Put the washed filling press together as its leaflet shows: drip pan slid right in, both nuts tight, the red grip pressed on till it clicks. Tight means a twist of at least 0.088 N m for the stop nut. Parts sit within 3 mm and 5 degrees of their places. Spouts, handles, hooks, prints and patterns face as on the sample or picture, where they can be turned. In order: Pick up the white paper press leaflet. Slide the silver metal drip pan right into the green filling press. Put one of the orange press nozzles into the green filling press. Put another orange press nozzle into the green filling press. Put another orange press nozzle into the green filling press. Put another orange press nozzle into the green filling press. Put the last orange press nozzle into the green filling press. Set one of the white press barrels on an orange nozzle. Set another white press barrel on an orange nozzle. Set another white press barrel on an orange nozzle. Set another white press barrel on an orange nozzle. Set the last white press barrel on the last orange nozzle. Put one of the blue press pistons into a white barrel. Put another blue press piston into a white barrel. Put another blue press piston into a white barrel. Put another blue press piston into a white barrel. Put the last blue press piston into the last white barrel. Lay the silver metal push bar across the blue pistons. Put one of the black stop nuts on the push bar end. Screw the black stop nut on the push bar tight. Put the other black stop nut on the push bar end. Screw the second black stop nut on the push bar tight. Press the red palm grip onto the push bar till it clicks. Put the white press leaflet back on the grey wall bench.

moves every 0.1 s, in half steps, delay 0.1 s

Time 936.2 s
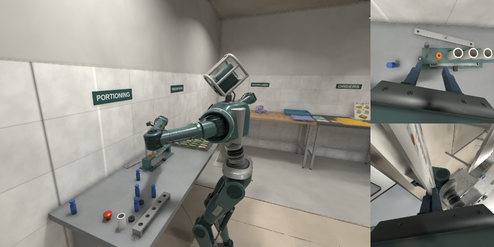C515 R585614613512568428580450467003e635539620 L440614527461589524552499585052e464570437

L481506387500460500500
L481506385500462500500
L479508385498462500500
L481510387498462500500
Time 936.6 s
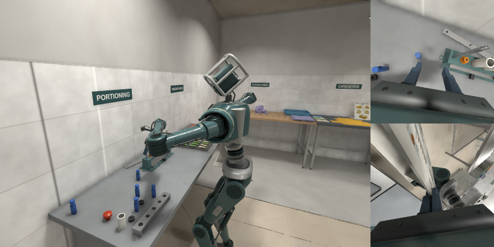C515 R585614613512568428580450467003e635539620 L436615503456589512525500597052e472568420

L483510388500462500500
L483510388500460500500
L485512388500460500500
L485514388498462500500
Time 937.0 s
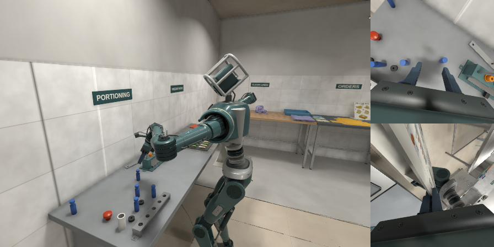C515 R585614613512568428580450467003e635539620 L433617481454589500500500600052e480567409

L487514388498462500500
L489514388500462500500
L491516388500462500500
L493518388500462500500
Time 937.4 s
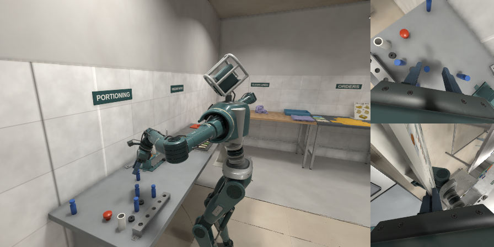C515 R585614613512568428580450467003e635539620 L430621454457589486468500595052e494562397

L495520388500460500500
L497522388498460500500
L501524390498462500500
L503526390500462500500
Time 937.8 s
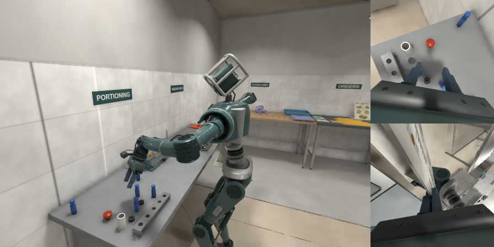C515 R585614613512568428580450467003e635539620 L429625429463589473442500581052e502559393

L507530400500464500500
L510536414500468500500
L508534440500478500500
L505530470500488500500
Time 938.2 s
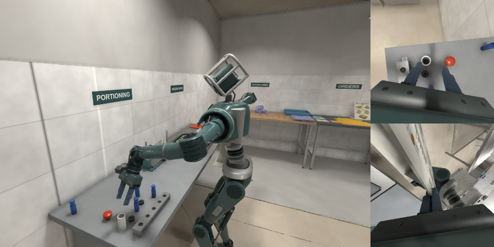C515 R585614613512568428580450467003e635539620 L430632409471589465423500564052e506557391

L502520490
hold
hold
hold
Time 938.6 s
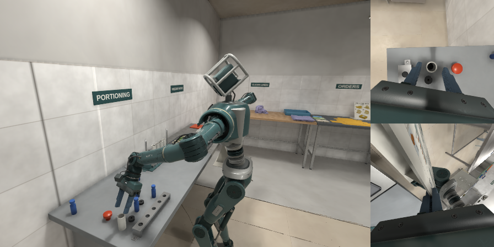C515 R585614613512568428580450467003e635539620 L431635407472589464421500561052e506558391

hold
L498500502
L498500504
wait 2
L498510496
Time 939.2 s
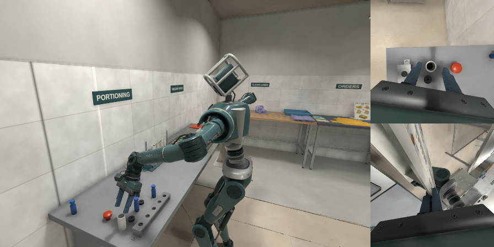C515 R585614613512568428580450467003e635539620 L430635407472589464421500562052e505558391

L496520494
L496532492498498500500
L496540492
L498544494500500500500
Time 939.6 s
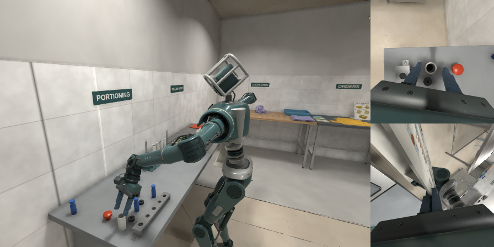C515 R585614613512568428580450467003e635539620 L430640406472589464421500561052e503560392

L498540496
L500534498
L500526500
L500514498
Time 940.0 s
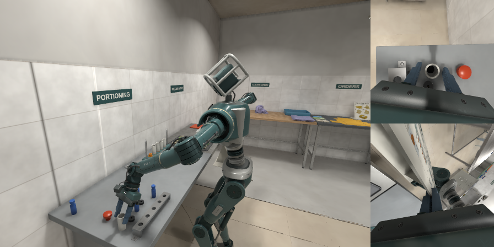C515 R585614613512568428580450467003e635539620 L429648405472589464421500561052e501562393

hold
hold
L500498500500500500475
hold
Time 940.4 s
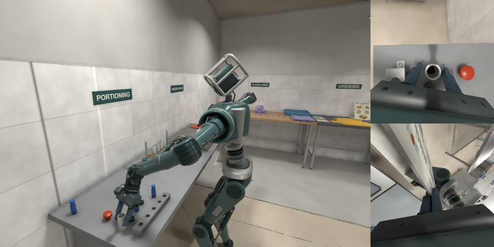C515 R585614613512568428580450467003e635539620 L429650405472589464421500561051e501562394

L498500500
hold
hold
hold
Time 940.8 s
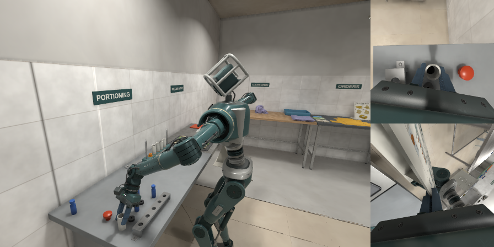C515 R585614613512568428580450467003e635539620 L429650405472589464421500561032e501562394

L500498500
L500488500
L500476502
L496460512500502500500
L489448526500504500500
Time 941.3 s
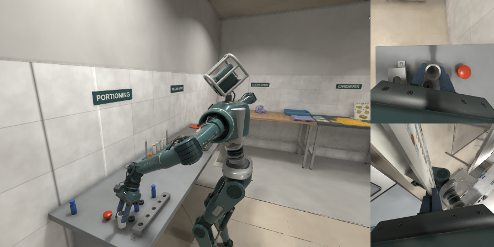C515 R585614613512568428580450467003e635539620 L429645406472589464421500562032e502561393

L485444552500506500500
L486446576500508498500
L490452594500508500500
L493458600500508500500e459510521
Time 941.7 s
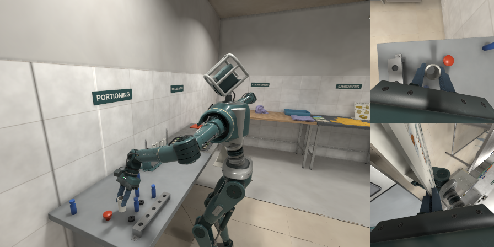C515 R585614613512568428580450467003e635539620 L426633421470589466425500566032e498562395

L499462602500508500500
L503464604500508500500
L509472604500510500500
L511472604500510500500
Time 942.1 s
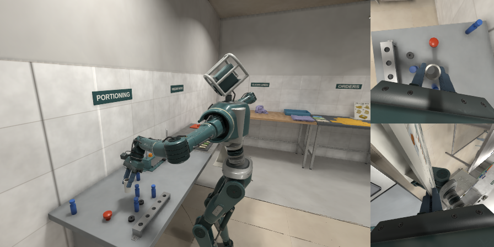C515 R585614613512568428580450467003e635539621 L427625444468589468429500571032e489565402

L515474602500508500500e447510549
L517476604500508500500e445506555
L519478605500510500500
L521482605500510500500
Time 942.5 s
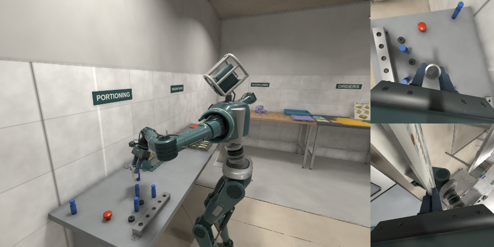C515 R585614613512568428580450467003e635539620 L431620466466589469434501575032e477567413

L523482605500508500500
L527484605502508500500
L527486605502508498500e456502583
L527490605500510498500e458484587
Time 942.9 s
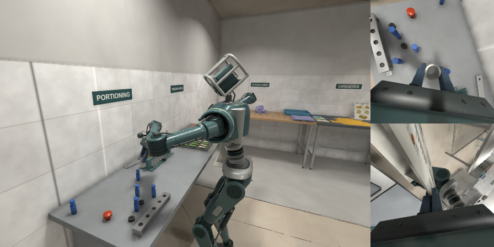C515 R585614613512568428580450467003e635539620 L435617486464589472439500579032e469569425

L527490605500510500500e462466591
L527492605500510500500e467454595
L523496605500508500500e475458599
L519498607502508500500e483466602
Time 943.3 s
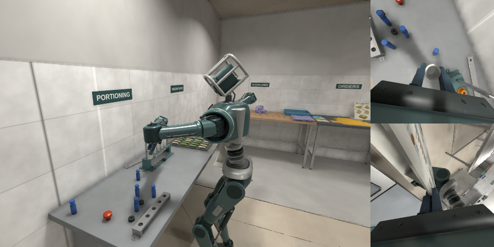C515 R585614613512568428580450467003e635540620 L441615509462589474444501583032e460563446

L511504606502508500500e493484600
L501508604500510500500
L485516596500510500500
L470520583502508500500
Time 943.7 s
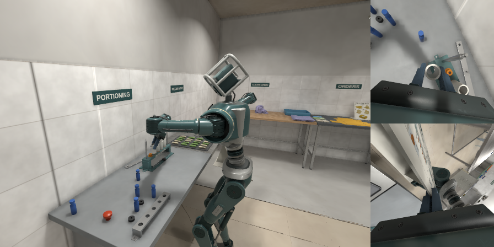C515 R585614613512568428580450467003e635540620 L442617534461589476450501587032e459560473

L456522563502508500500
L451522543
L463522523502504502500
L482520508
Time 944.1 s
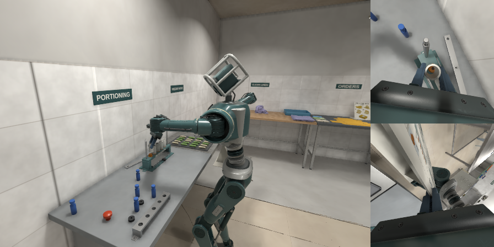C515 R585614613512568428580450467003e635540620 L434621545460589478453501588032e461563482

L494514500
hold
hold
hold
hold
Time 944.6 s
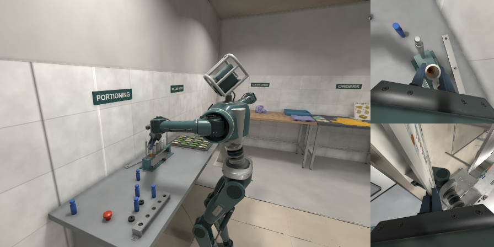C515 R585614613512568428580450467003e635540620 L433623545460589479454500589032e461564482

hold
hold
L500500498
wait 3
L500502500
L502506500
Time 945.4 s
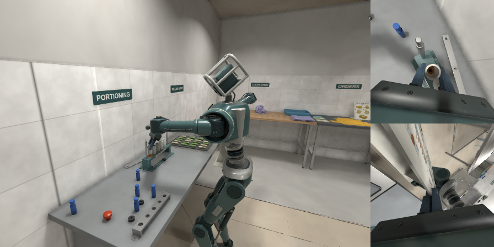C515 R585614613512568428580450467003e635540620 L433623544460589479454500589032e461564482

L502510502
L502512502
L500510500
L500510500
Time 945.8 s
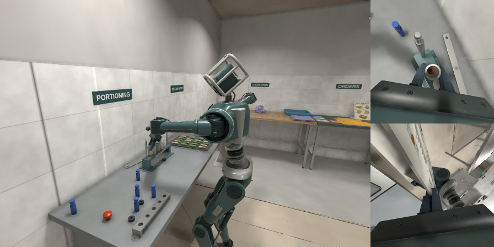C515 R585614613512568428580450467003e635540620 L433626545460589479454500589032e461565482

L500512500
L500512500
L500512500
L500510500
